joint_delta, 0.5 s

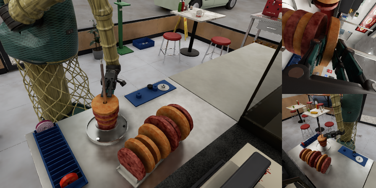R joints 121 -3 15 119 -103 -93 85, 661 -291 182, 39 -91 -15, 6 -13 99, 26. Torso joints 685. Camera 1090 -872 744, -31 73 -60, 90 42 5

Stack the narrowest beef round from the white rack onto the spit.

R505480540505542482505499 T499
